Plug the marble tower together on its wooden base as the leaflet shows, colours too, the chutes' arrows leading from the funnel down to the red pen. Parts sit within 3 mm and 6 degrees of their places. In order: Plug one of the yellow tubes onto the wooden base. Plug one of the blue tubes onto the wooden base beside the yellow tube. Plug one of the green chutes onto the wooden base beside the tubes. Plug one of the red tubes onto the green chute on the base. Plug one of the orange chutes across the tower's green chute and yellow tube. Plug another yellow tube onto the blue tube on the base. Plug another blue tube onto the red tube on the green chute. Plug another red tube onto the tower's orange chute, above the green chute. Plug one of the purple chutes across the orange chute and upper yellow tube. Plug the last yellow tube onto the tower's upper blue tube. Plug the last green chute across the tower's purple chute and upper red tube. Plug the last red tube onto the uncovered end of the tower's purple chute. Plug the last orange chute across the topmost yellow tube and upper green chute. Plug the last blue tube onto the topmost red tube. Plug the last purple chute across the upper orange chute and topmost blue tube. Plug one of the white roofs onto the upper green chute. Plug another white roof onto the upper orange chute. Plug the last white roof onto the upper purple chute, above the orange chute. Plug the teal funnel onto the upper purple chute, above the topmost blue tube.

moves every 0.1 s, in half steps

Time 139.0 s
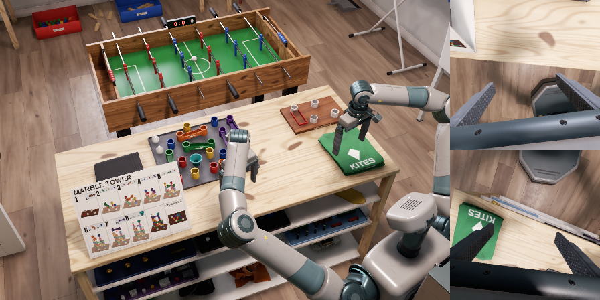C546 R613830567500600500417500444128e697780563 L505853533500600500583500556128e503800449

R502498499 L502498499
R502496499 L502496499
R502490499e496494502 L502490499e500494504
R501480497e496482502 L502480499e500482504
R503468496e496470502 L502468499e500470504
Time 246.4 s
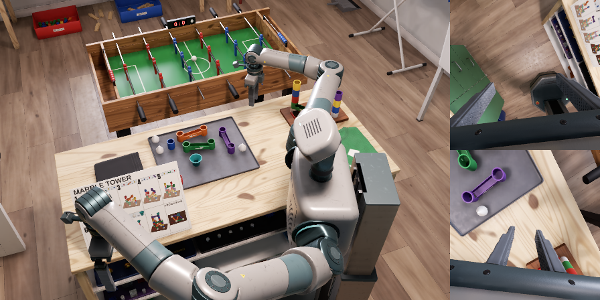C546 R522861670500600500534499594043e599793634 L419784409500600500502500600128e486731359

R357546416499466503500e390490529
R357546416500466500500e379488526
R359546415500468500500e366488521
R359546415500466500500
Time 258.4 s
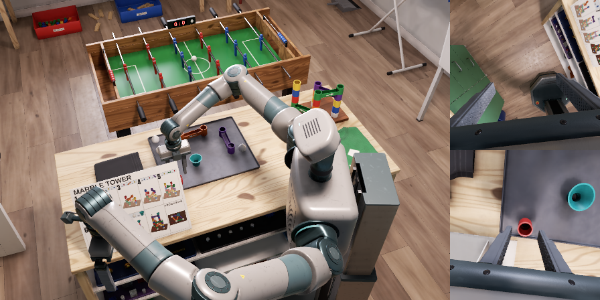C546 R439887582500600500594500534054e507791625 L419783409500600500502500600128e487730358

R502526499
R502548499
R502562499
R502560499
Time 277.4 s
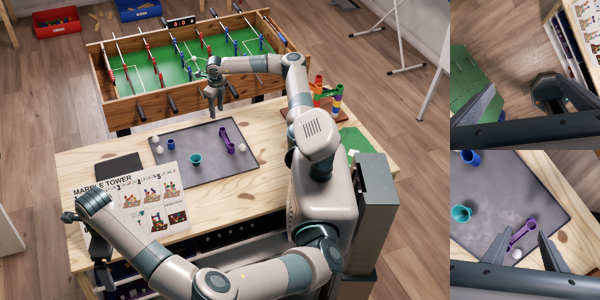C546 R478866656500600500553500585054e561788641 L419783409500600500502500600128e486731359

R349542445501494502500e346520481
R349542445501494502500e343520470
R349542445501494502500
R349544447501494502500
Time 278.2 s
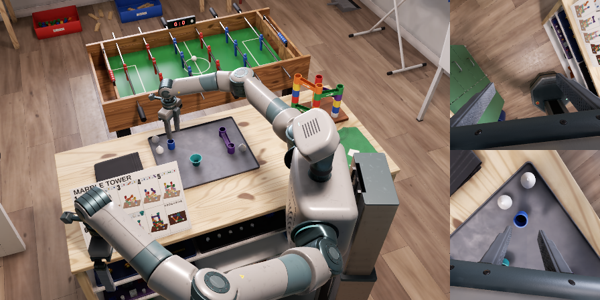C546 R428884640501600499547501588054e511798627 L419783409500600500502500600128e487731358

R479524493504498503500
hold
R502500499
hold
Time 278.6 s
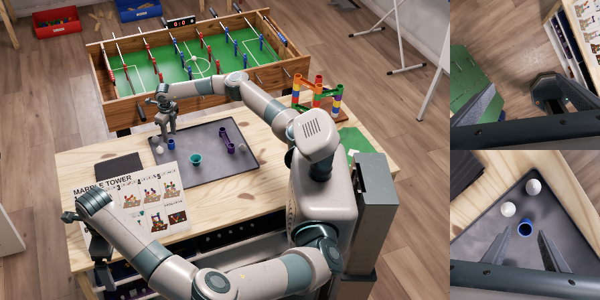C546 R425887639500600500546500589054e508799626 L419783409500600500502500600128e487731358

hold
R502510499
R502524499
R504546498
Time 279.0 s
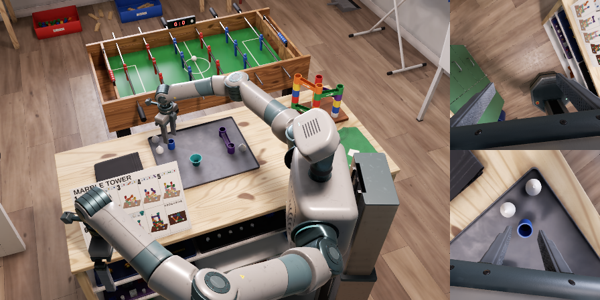C546 R425889639500600500546500589054e507800625 L419783409500600500502500600128e487731358

R504560498
R504560498
R501546497
R501526497
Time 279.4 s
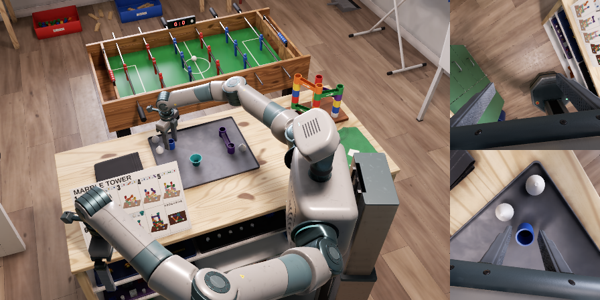C546 R425899639500600500546500589054e506805623 L419783409500600500502500600128e487731358

R501512497500500500460
R502504499500500500460
R502500499500500500465
hold
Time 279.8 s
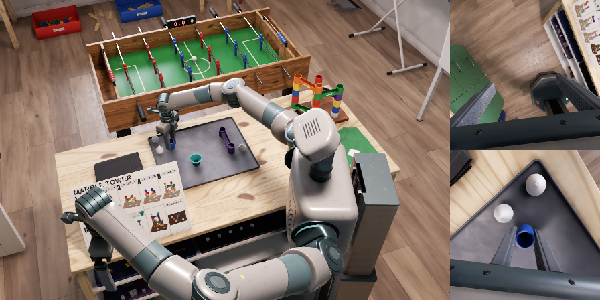C546 R425901639500600500546500589034e505806623 L419783409500600500502500600128e487731358

R502496499
R504482498
R504462498
R506430499
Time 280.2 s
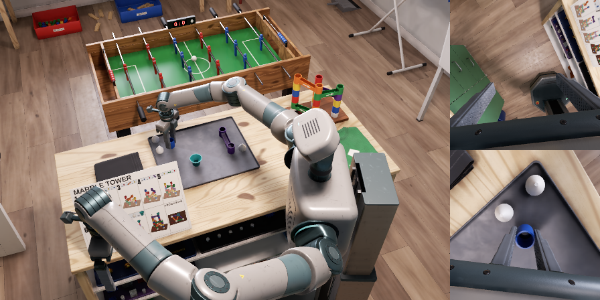C546 R425898640500600500546500589034e506805623 L419783409500600500502500600128e487731358

R514406502
R545396516e551446537
R580400532
R618414550
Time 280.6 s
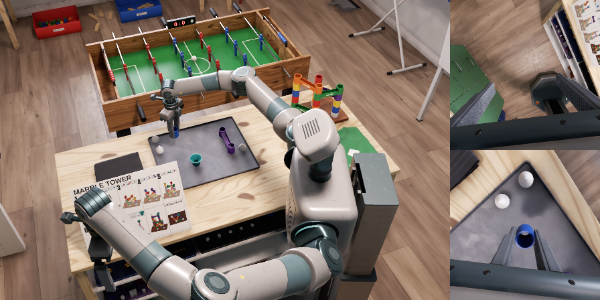C546 R434881643500600501546499589034e515796630 L419783409500600500502500600128e487731358

R639428557
R650440562
R655446562
R655448562
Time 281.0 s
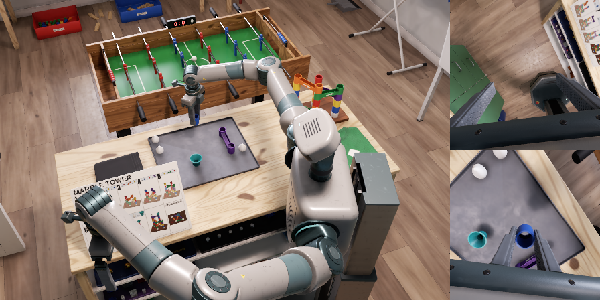C546 R459871653499600501546500589034e540791639 L419783409500600500502500600128e487731358

R655448562
R655448562
R655448562
R655448562
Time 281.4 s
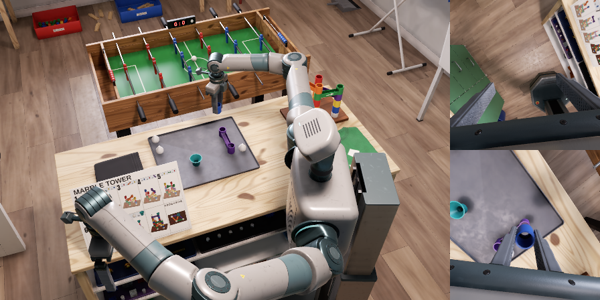C546 R486862663499600500546500589034e565788641 L419783409500600500502500600128e487731358

R653448563e627490492
R653448563e617494485
R652450562e615500480
R652450562
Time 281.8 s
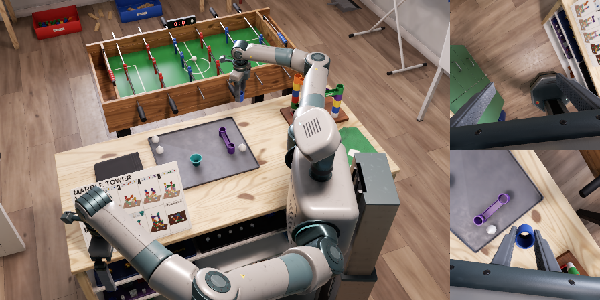C546 R512854673500600500546500589034e587786638 L419783409500600500502500600128e486731359

R652450562
R653448563e589494472
R653448563
R652448562
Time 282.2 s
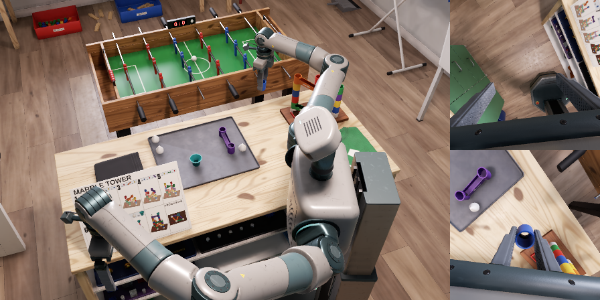C546 R538845684500600500546500589034e604785632 L419783409500600500502500600128e486730358

R653450563e562488472
R653452563e554486474
R653456563e546488475
R656464564e535484481
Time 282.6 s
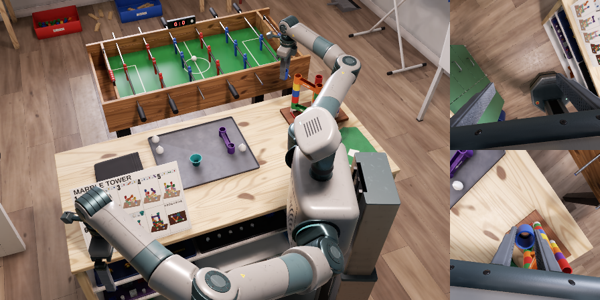C546 R565838694499600500546501589034e614783627 L419783409500600500502500600128e486730358

R659476565e526488485
R659490565
R656506564
R648524562
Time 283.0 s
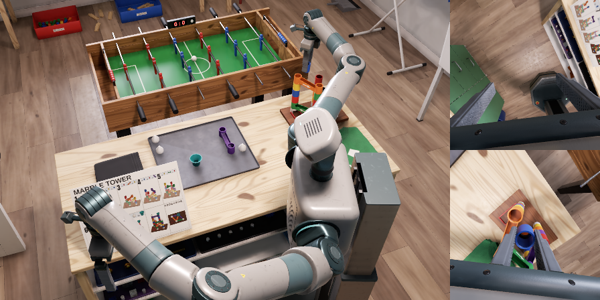C546 R592837705499600499546501589034e618781625 L419783409500600500502500600128e486731359

R631538554
R592546538
R553544521
R522530509
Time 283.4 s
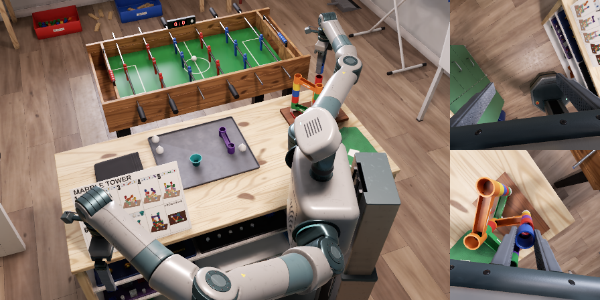C546 R607844710500600500546500589034e616782626 L419783409500600500502500600128e486731359

hold
hold
hold
hold
R502512499
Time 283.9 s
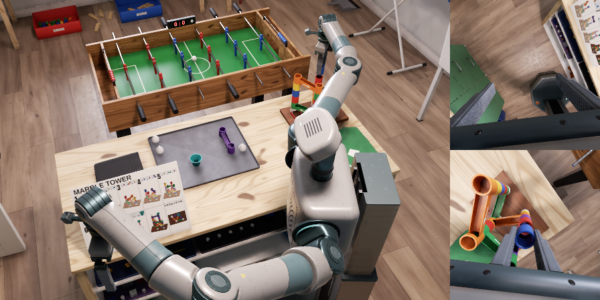C546 R608845711500600500546500589034e616783626 L419783409500600500502500600128e486731359

R502526499501500502500e498524501 Le497500504
R502532499
R499530498
R501522497
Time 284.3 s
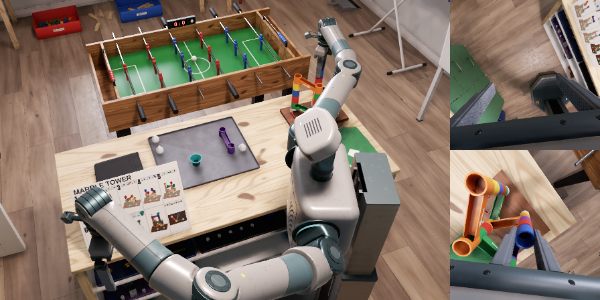C546 R608851711500600500546500589034e616787626 L419783409500600500502500600128e486731359

R501518497
hold
hold
hold
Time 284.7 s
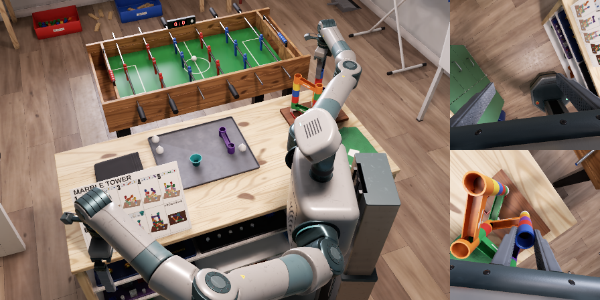C546 R608852711500600501546499589034e616788626 L419783408500600500502500600128e486731359

hold
R502504499498500501520
R502502499
R502500499
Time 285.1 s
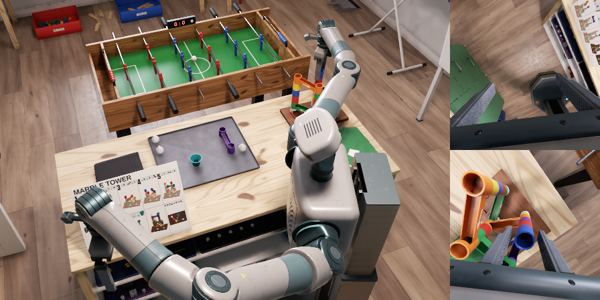C546 R608853711500600500546500589054e615788626 L419783409500600500502500600128e486731359

R503492496
R503478496
R503462496
R501432497
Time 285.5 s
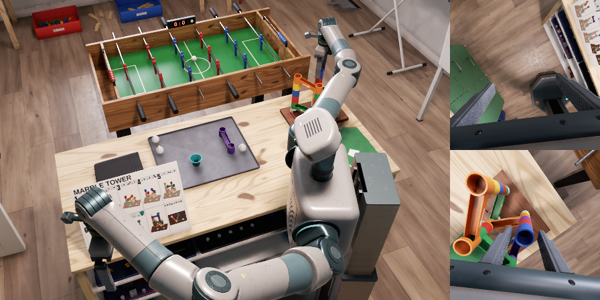C546 R608849711500600500546500589054e616786626 L419783409500600500502500600128e486731359

R495412494500502500500
R472414480500506500500
R443432461500510500500e526476481
R405464437500516500500e538498477
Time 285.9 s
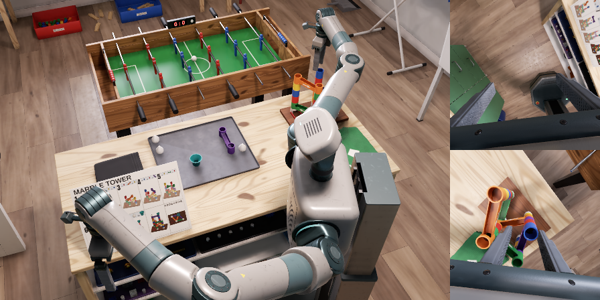C546 R602836707500600500550500587054e617779625 L419783409500600500502500600128e486731359

R377488422500522500489e533512482
R361510412500524500500e524520486
R355524408499526503500e511520495
R357536407499526503500e497522504
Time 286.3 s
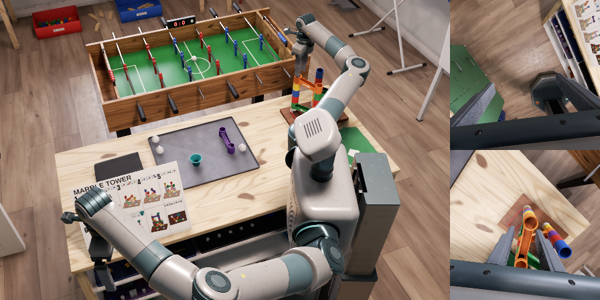C546 R578837694501600501562499579043e622782622 L419783409500600500502500600128e486731359

R357544407497526504500e484524512
R358554409497526504500e473526518
R361562412497526504500e462526523 Le498498501
R364572413498526501500e453524527
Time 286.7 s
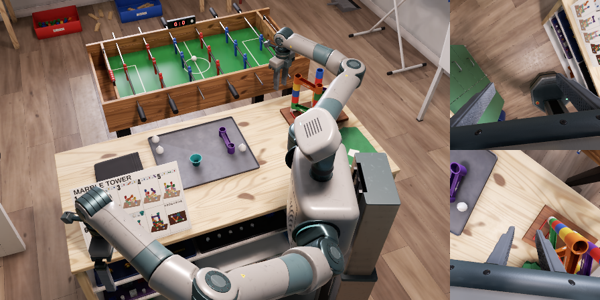C546 R553847680500600501573499568043e619785624 L419783409500600500502500600128e486731359

R365574414498526501500e444522532
R365576414499526503500e432518533 Le498502501
R368576415499526503500e425514534
R368576415499526503500e413512536 Le497502499
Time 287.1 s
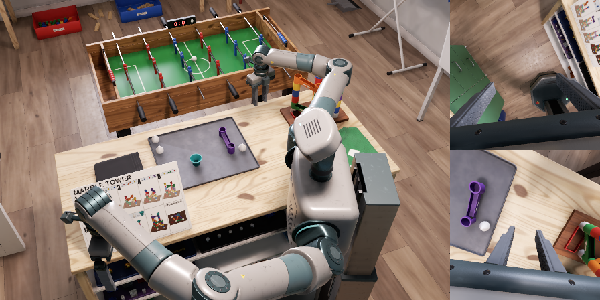C546 R529861667500600501583499556043e609788630 L419783409500600500502500600128e486731359

R368576415499526503500e404508536
R368574415499526503500e392506535
R370576416499526503500e382506531
R380578423498524501500e377506526
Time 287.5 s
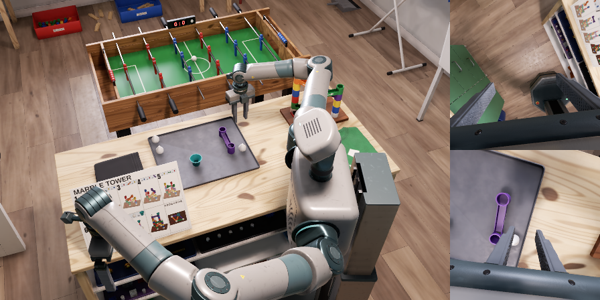C546 R506874653500600500591500542043e591789637 L419783409500600500502500600128e486731359

R393578432501520502500
R425570450501514502500
R456554468501508502500
R482532486
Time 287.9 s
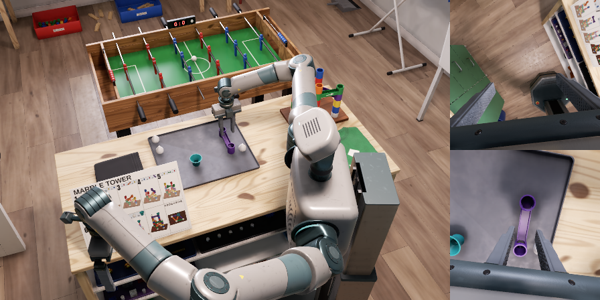C546 R493886646501600500594499535043e574790640 L419783409500600500502500600128e486731358

R496512495499502503500
hold
hold
hold
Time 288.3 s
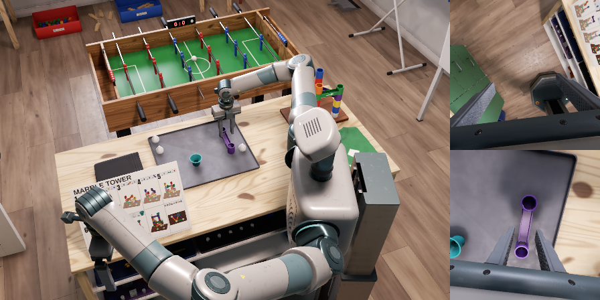C546 R493887646500600500594500534043e573790640 L419783409500600500502500600128e486731358

R501510497
R502526499
R504548498
R504562498
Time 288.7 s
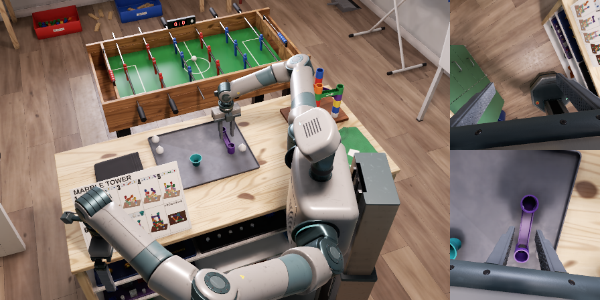C546 R493893645500600500594500534043e571790640 L419783409500600500502500600128e486731358

R501562497
R501550497
R502530499
R504514498500500500460
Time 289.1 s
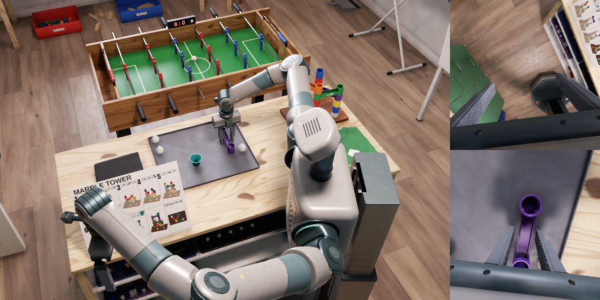C546 R493902645500600500594500534043e566790641 L419783409500600500502500600128e486731358

R502502499500500500460
R501498497500500500468
hold
R502494499
R502480499
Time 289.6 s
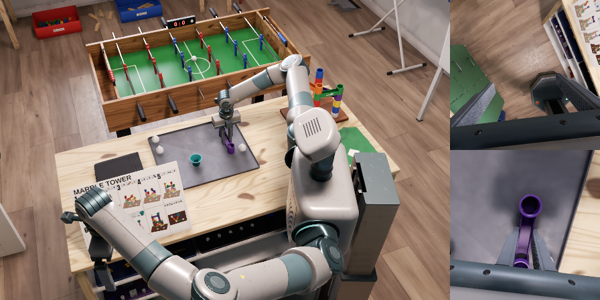C546 R493902645500600500594500534024e566791641 L419783409500600500502500600128e486731358

R504458498
R504424498
R507396501500502500500e545500496
R529380515500512500500
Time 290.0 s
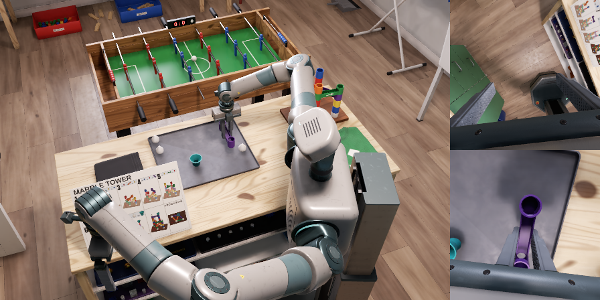C546 R493889646499600500594501534024e571790640 L419783409500600500502500600128e486731358

R556378533500526500500
R588384553500540500500
R610394566499550498500e606502480
R624402576499558498500e608504474
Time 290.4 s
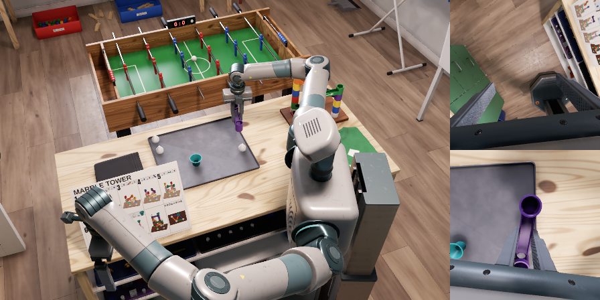C546 R508869654499600500599501511024e589790637 L419783409500600500502500600128e486731358

R630410579499560498500e601504471
R631412581499562498500e590500470
R630412579499562498500e579496470
R630412579501562497500e570490470 Le497500504
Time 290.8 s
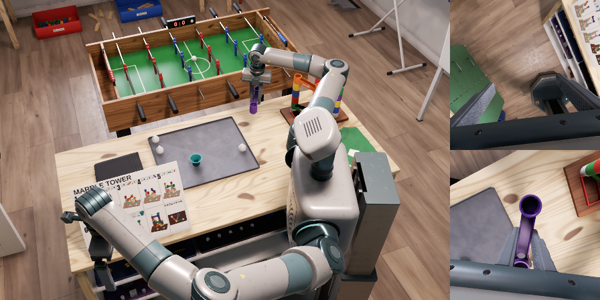C546 R530854668499600499597501475024e606790631 L419783409500600500502500600128e486731358

R632414580501560497500e563484474
R633416582501560497500e552482475
R634422584502562499500e542474477 Le497498504
R637432585502562499500e537452480
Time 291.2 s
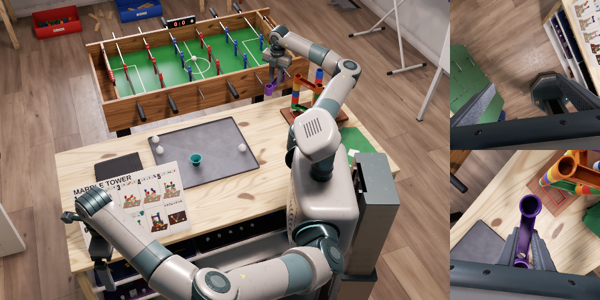C546 R553841681499600500581501442024e616788626 L419783409500600500502500600128e486731359

R640442586502562499500
R643452588502562499500
R644464590502562499500
R640480587501558497500e493482504
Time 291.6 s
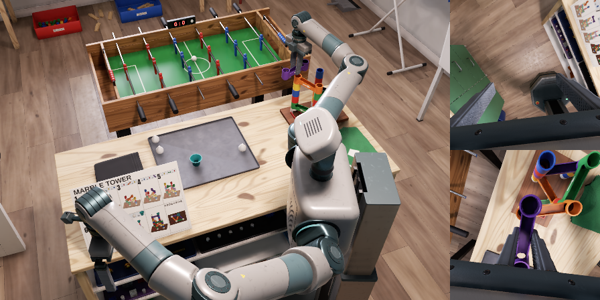C546 R577833696499600499555500416024e620780623 L419783409500600500502500600128e486731358

R628494580501552497500
R595510558501538497500
R562520536504526498500
R530518516
